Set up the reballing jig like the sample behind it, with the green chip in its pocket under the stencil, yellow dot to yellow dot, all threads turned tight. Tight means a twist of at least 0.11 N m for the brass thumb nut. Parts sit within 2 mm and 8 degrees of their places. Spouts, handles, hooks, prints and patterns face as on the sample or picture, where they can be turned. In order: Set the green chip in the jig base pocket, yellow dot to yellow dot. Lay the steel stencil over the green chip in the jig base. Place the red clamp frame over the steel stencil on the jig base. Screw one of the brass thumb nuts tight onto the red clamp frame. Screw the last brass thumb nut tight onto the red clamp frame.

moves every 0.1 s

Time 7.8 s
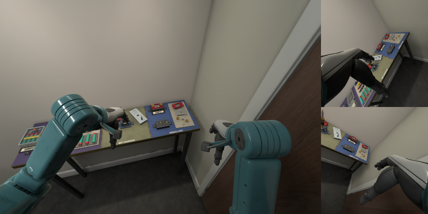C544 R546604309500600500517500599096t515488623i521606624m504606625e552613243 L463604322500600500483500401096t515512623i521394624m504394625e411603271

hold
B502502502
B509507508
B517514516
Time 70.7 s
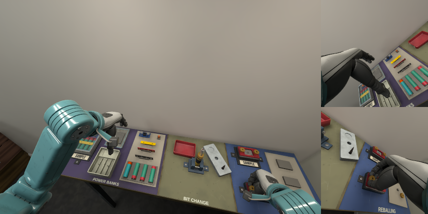C544 R586644288500600500548500588011t515534624i524559625m506560625e596605197 L462604317500600499483499401096t515512623i521394624m504394625e413606266

R500501500500509500500
R500501500500520500500i499492497m500491496
R501501500500530500500t503520492i498490496m500489495e466520515
R501501500500535500500t504523491i498490496m500488494
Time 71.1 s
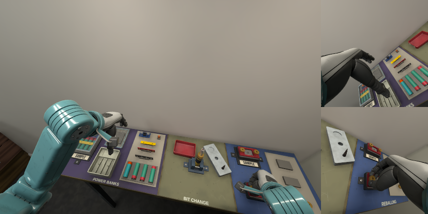C544 R586644288500600500569500572011t512534623i524559625m506561625e587611200 L462604317500600499483499401096t515512623i521394624m504394625e413606267

R501501500500536500500t506526490i498489496m499486494
R501501499499534500500t509526489m499486493
R500501499499530500500t511526489
R500501499499525500500t513526490m498485493e479505520
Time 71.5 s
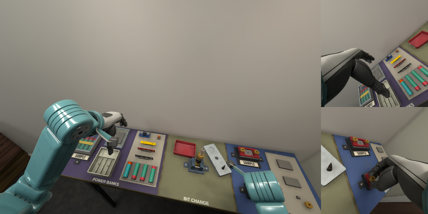C544 R586644288500600500595500532009t507535623i525557624m508562625e572617210 L462604317500600499483499401096t515512623i521394624m504394625e413605267

R500501499500521500500
R500501499500518500500t515525490m498483493
R501501499500515500500
R501501499499509500500
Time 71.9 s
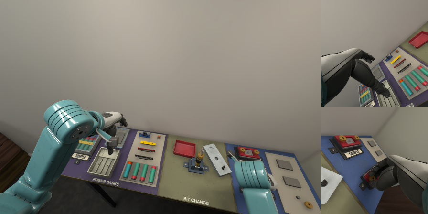C544 R586644288500600501600500506008t510536623i525557624m506561625e565618216 L462604317500600499483499401096t515512623i521394624m504394625e413605266

hold
Rt514525489i496490496
hold
R501501498500499500500t512519493i497492497m499488495
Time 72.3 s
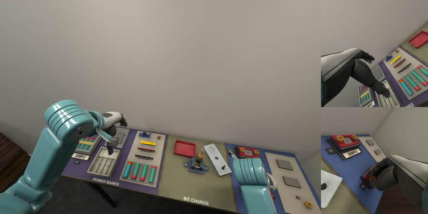C544 R586644288500600500600500503009t510536623i524557624m507561625e565618218 L462604317500600499483499401096t515512623i521394624m504394625e413605266

R501501498500494500500t504507498i500497499m500496498
R501500498500488501500t500499500i501500500m500501500
R501500498500481501500i500501500
R501500499500474500500t500499500i500502500m500501500e526496478
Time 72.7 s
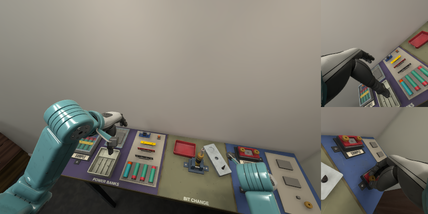C544 R586644288500600500598500518012t510533624i526558625m507563626e568617213 L462604317500600499483499401096t515512623i521394624m504394625e413605266

R501500499500465500500t500499500i500502500m500502500
R501500500500457500500t500495500i500505500m500505500
R500500500500453500500t503495500i500506500
R499500500500452500500t504495501i498506501m500502500e557471472
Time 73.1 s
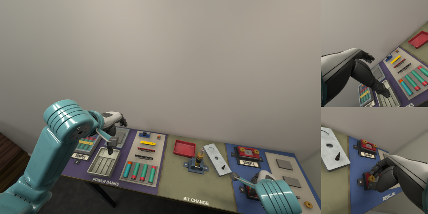C544 R586644288501600499573500568021t511529624i526563625m507567626e585612201 L462604317500600499483499401096t515512623i521394624m504394625e413605267

R499500500500452501500t504497501i499503501
R500499500500454501500i499503501m500499500
R499500500500461501500t501501500i499502500
R499500500501469501500
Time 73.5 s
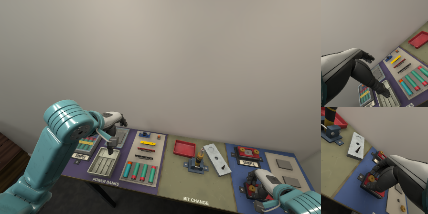C544 R586644288501600499518500598026t515526625i524567625m506567626e607597196 L462604317500600499483499401096t515512623i521394624m504394625e413606267

R499500500501482501500
R500500500500494501500i500499500
hold
Rt500503500i501498500m500497500
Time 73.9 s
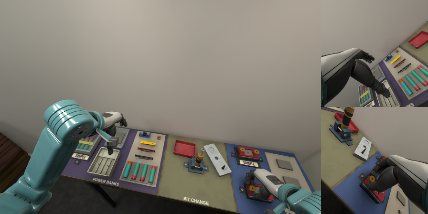C544 R586644288500600500503500600025t515527624i523567625m506566625e613592196 L462604317500600499483499401096t515512623i521394624m504394625e413605267

Rt500505500i501496500m500495500
Rt500505500i500495500m500495500
Rt500505500i500495500m500495500
R500500500t500500499i500495500m500494500
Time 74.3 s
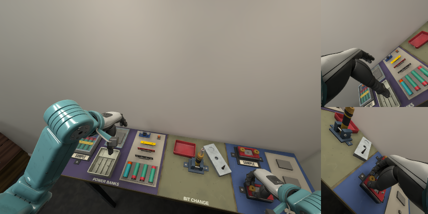C544 R586644288500600500503500600016t515531625i524562625m507561626e613592196 L462604317500600499483499401096t515512623i521394624m504394625e413605267

Rt500499500i500495500m500499500
Rt500502499i500499500m500498499
Rt501514496i499496498m499494497
Rt502524492i498492496m499489495
Rt502522493i498491497
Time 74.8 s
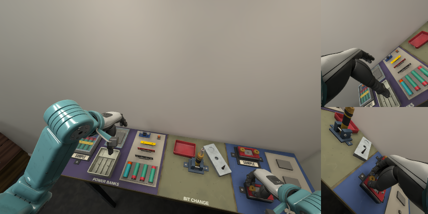C544 R586644288500600500503500600012t515533624i524559625m506560626e613592196 L462604317500600499483499401096t515512623i521394624m504394625e413605267

Rt502520493
R500501500
R500502500500503500500
R500501500500511500500
R500501500500521500500t503523492i498490496m500488495
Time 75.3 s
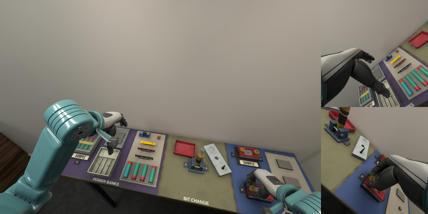C544 R586644288500600500513500599012t514533624i524559625m506560626e611594195 L462604317500600499483499401096t515512623i521394624m504394625e413605267

R500502500500533500500t504525491i498489496m499487494
R500502500499543500500t504528489i498488496m499485493e448539509
R501502500499548500500i498490496
R501502500499548500500t507527489m499484492
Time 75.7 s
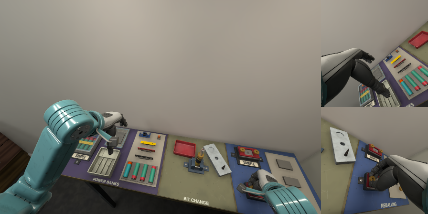C544 R586644288500600500567500574009t509534623i524556624m506560625e591609199 L462604317500600499483499401096t515512623i521394624m504394625e413605267

R501502499499544500500t510527489
R501501499499539500500
R501501498499532500500t515526489m500483492
R501501498499527500500
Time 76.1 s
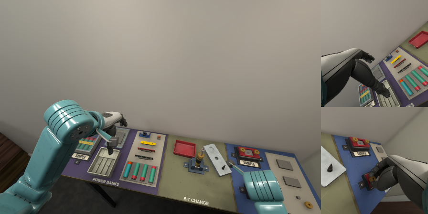C544 R586644288500600500595500531007t506536623i524555624m507561625e572616209 L462604317500600499483499401096t515512623i521394624m504394625e413605266

R500501498499523500500t517525490e483504518
R500501498500519500500m498484493
R500501498500515500500t518525490
R500501497499512500500
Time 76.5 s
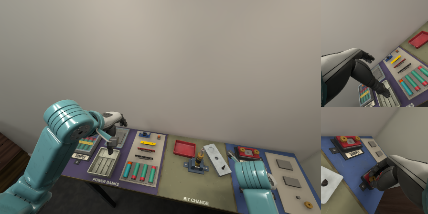C544 R586644289500600501600500508007t506536623i524555624m508562626e566618216 L462604317500600499483499401096t515512623i521394624m504394625e413605266

Rt520525489m497482492
hold
Rt521526489m498481491
hold
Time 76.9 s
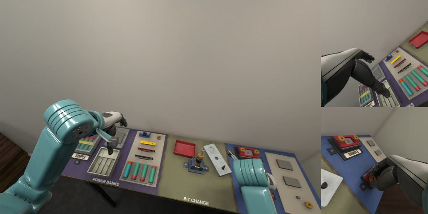C544 R586644288500600500600500505007t508536623i525555624m505562626e565618217 L462604317500600499483499401096t515512623i521394624m504394625e413605266

Rt514520492i498493497m500485493
Rt505507498i499498499m500495498
Rt499500500i500501500m500501500
Rt500499500
R501501498500502500500t501498500i500502500m499501500
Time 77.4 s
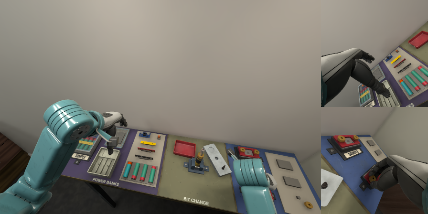C544 R586644288500600500600500504011t506535623i525556624m506564626e565618217 L462604317500600499483499401096t515512623i521394624m504394625e413605266

Rt501497500i500503500m499501500
Rt502493500i500507500m500505499
Rt505491501i500513501m501508499
Rt506493501i498514501m501506499
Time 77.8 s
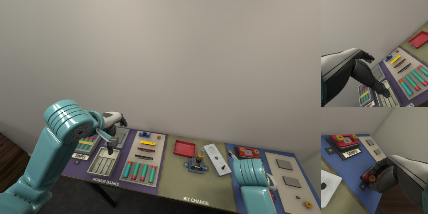C544 R586645288500600500600500503026t510527623i525566624m506570625e564618217 L462604317500600499483499401096t515512623i521394624m504394625e413605267

Rt505496501i499509501m501501500
R500500500t503498501i498506501
R500499500
R501497500t501500500m500499500
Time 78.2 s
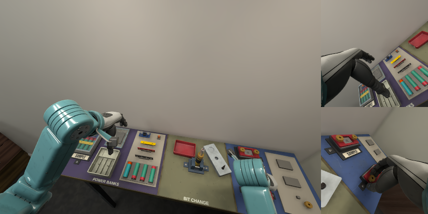C544 R586644288500600500600500503033t514524624i523573625m506570625e564618217 L462604317500600499483499401096t515512623i521394624m504394625e413605267

R504493499t501500500i499500500
R509490497500499500500i500497500
R520490493500493501500i501496500
R529492490500486501500
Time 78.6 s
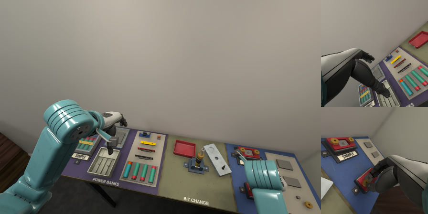C544 R592640286499600500600500510031t515524624i524571625m506570625e568617216 L462604317500600499483499401096t515512623i521394624m504394625e413605266

R537495488500482500500
R540497487500482499500e536489469
R541499487500482499500
R540500487500482500500
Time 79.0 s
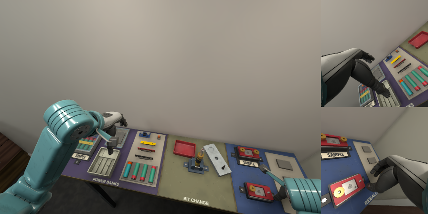C544 R609640281500600500593500536031t515524624i524570625m506570625e582613203 L462604317500600499483499401096t515512623i521394624m504394625e413605266

R540500486500482500500
R540499486500482500500
R538500488500482500500
R534502489500482500500
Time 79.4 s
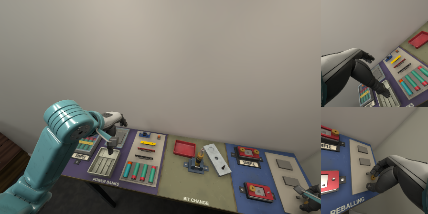C544 R625640276500600499580500559031t515524624i524570625m506570625e594604191 L462604317500600499483499401096t515512623i521394624m504394625e413605266

R526503491500482500500
R519504493501483500500
R511503496501488500500
R506502498500493500500e509490494
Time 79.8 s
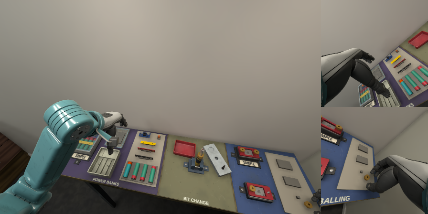C544 R632641273500600500566500575031t515524624i524570625m506570625e601596183 L462604317500600499483499401096t515512623i521394624m504394625e413605267

R502501500500497500500e506494497
hold
hold
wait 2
R500501501
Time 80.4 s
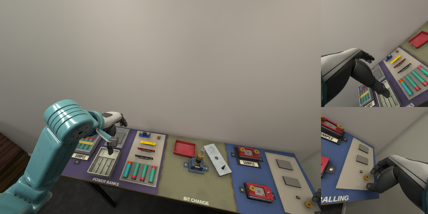C544 R633641273500600500565500576031t515524624i524570625m506570625e603595183 L462604317500600499483499401096t515512623i521394624m504394625e413605267

R500503502
R501507505
R501510508
R501511508
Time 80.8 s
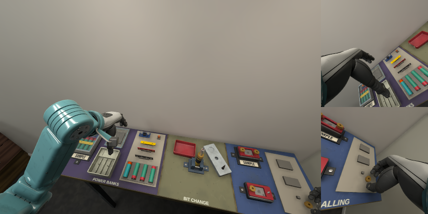C544 R633644275500600500565500576031t515524624i524570625m506570625e603596185 L462604317500600499483499401096t515512623i521394624m504394625e413605267

R501511505
R501510502
R500509500
R500506500
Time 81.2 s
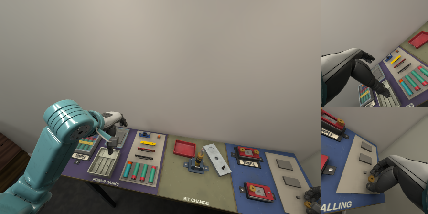C544 R633648276500600500565500576031t515524624i524570625m506570625e602597186 L462604317500600499483499401096t515512623i521394624m504394625e413605267

R500503500
hold
R500501500
Rt500503500i500497500m500498500
Rt500505500i500495500m500496500
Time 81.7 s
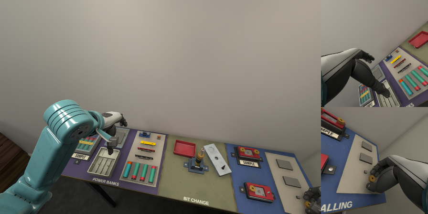C544 R633649276500600500565500576029t515525624i524568625m506568625e602598186 L462604317500600499483499401096t515512623i521394624m504394625e413605267

Ri500495500m500495500
Rt500505500i500495500m500495500
Rt500505500i500495500m500495500
Rt500505500i500495500m500495500
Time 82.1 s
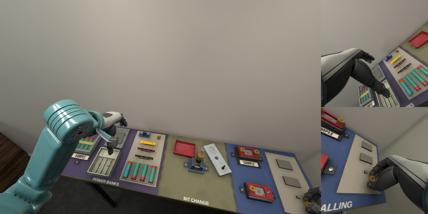C544 R633649276500600500565500576017t515530625i524562626m506562625e602598186 L462604317500600499483499401096t515512623i521394624m504394625e413605267

Rt500506500i500494500m500495500
Rt500506500i500494500m500495500
Rt501504498i499498499m500499499
Rt501509497i499497498m500498498
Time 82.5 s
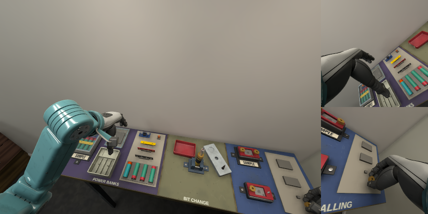C544 R633649276500600500565500576014t515531625i524559626m506560625e602598186 L462604317500600499483499401096t515512623i521394624m504394625e413605267

Rt502514495i499495497m500495497
Rt502514496i499494498
Rt501513496
hold
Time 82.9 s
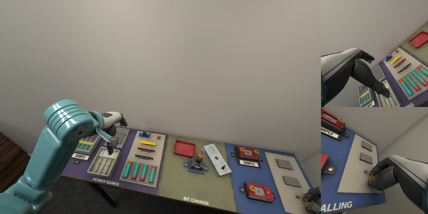C544 R633649276500600500565500576012t515533624i524559625m507560625e602598186 L462604317500600499483499401096t515512623i521394624m504394625e413605267

Rm499494498
Ri498493498
hold
hold
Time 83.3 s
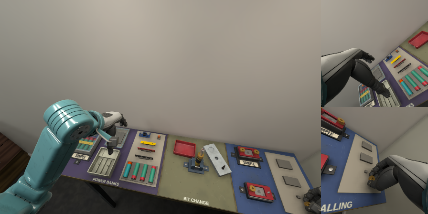C544 R633649276500600500565500576011t515533624i524559626m506559625e601598186 L462604317500600499483499401096t515512623i521394624m504394625e413605267

R500498500
R500496500
R500491500
R498487501500498500500
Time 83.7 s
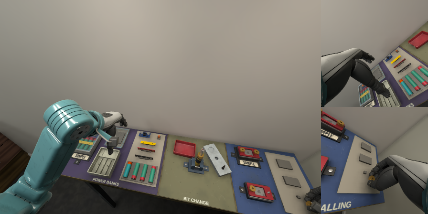C544 R633646276500600500565500576011t515533624i524559626m506559625e602597186 L462604317500600499483499401096t515512623i521394624m504394625e413605267

R491484502500492500500
R483485505500486500500
R470489509500482500500
R459494512500481500500
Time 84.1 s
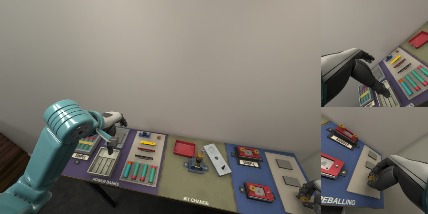C544 R623641279500600500547500588011t515533624i524559626m506559625e606594185 L462604317500600499483499401096t515512623i521394624m504394625e413605267

R453497513500482500500
R453499514500482500500
R460501512500481501500t500512496
R469503509500481501500
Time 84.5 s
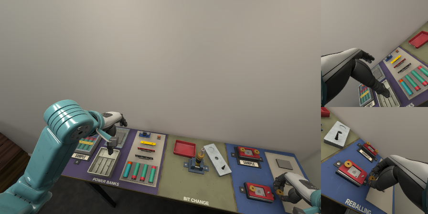C544 R605641284500600500522500598011t515533624i524559626m506560625e607594188 L462604317500600499483499401096t515512623i521394624m504394625e413605267

R481503505500482501500
R490502503500481501500
R496501501500474500500
R499501500500466500500
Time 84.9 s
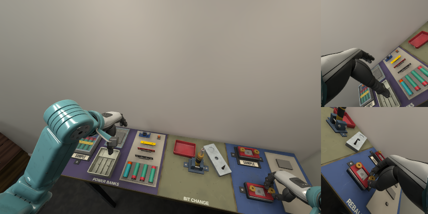C544 R601642285501600500487500599011t515533624i524559626m506560625e615586191 L462604317500600499483499401096t515512623i521394624m504394625e413605267

R500500500500460501500
R501500500500458501500e531459529
R503499501500456500500
R502499501500453500500t500511497m500494497
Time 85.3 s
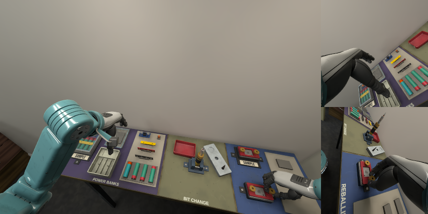C544 R602642285501600499432501573011t515533624i524559626m506560625e628571201 L462604317500600499483499401096t515512623i521394624m504394625e413605267

R500499501500452501500
R498499500500454501500
R499499500500460501500
R499499500500468500500
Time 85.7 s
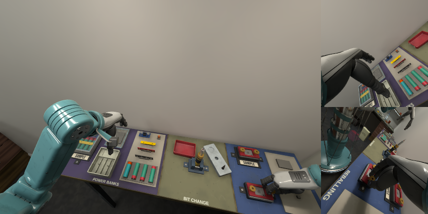C544 R601641285499600500402499519011t514532624i524559625m506559625e626578214 L462604317500600499483499401096t515512623i521394624m504394625e413605267

R500500500500477500500
R500500500500486500500
R500500500500493500500
hold
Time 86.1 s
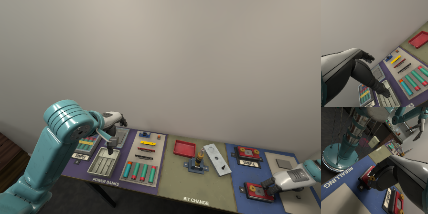C544 R601641285499600500400499500012t514532624i524558625m506559625e624581220 L462604317500600499483499401096t515512623i521394624m504394625e413605267

hold
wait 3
R500501500500500499500
R499502500
R499503500
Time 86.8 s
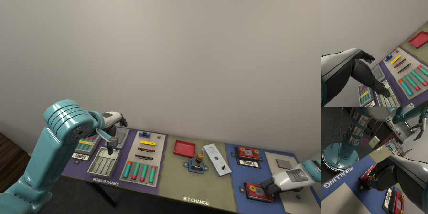C544 R601642285500600500400500501012t514532624i524558625m506559625e624581220 L462604317500600499483499401096t515512623i521394624m504394625e413605267

R499504499
R499504499
R499504500
R500503500
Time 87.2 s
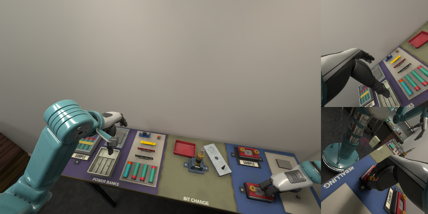C544 R601644285500600500400500501011t514532624i523558625m506559624e624582220 L462604317500600499483499401096t515512623i521394624m504394625e413605267

R500501500500502500500
R500501500500513500500
R500501501500527500500
R500501501500542500500
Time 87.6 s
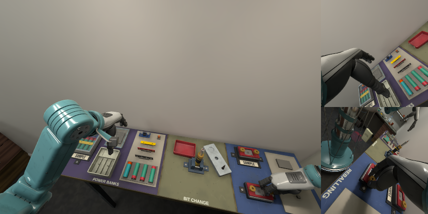C544 R601644285500600499404501527011t514532624i524558625m506559624e625580216 L462604317500600499483499401096t515512623i521394624m504394625e413605267

R500501500500551500500
R501501500501553500500e506479463
R499501501501551500500e493500464
R499501501501551500500e475527463
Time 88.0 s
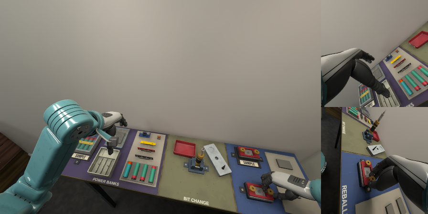C544 R601644285500600499448501585011t514532624i523557625m506559624e626575200 L462604317500600499483499401096t515512623i521394624m504394625e413606267

R500501501501551500500e460546466
R501501500501553500500t501513496m500496499
R502501501500556500500
R502501500500557500500
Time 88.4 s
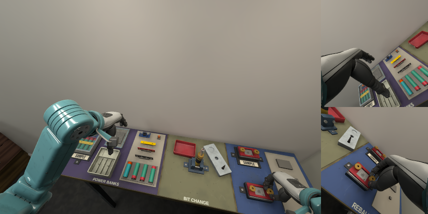C544 R601644286499600500523500597011t513532624i523558625m506559625e606595190 L462604317500600499483499401096t515512623i521394624m504394625e413605267

R502501500500557499500
R502501500500551499500
R502500500500543499500
R501500500500528499500
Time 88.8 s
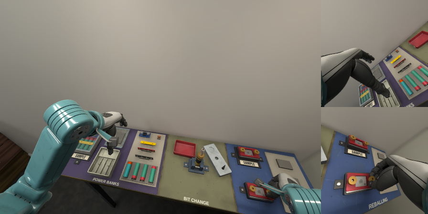C544 R601644286500600501579500562011t514532624i524558625m506559625e581612198 L462604317500600499483499401096t515512623i521394624m504394625e413605267

R501501500499513500500
R501501499499503500500
hold
Rt502512497
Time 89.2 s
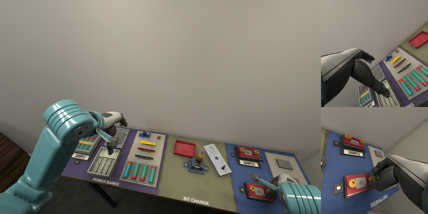C544 R601644286500600500582500557011t514532624i524558625m506559625e578614200 L462604317500600499483499401096t515512623i521394624m504394625e413605267

R503501504500499500500t501506499i500497499m500498499
R505501512500498500500t499500500i500501500m500501500
R506500516500497500500t500500499
R507500516500496500500t501503499i500504501m500503501
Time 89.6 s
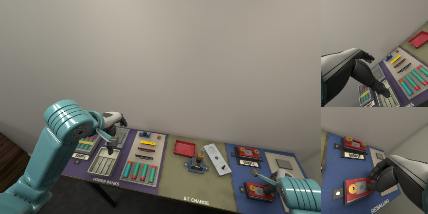C544 R602644290500600500581500559021t514523625i524558625m506559625e579614204 L462604317500600499483499401096t515512623i521394624m504394625e413605267

R509501511500496500500t500505498i500503500m500503500
R511500506500496499500t498503499i500504500m500504500
R511500502500496499500t498498499i500509500m500508500
R511500498500496500500t497496499
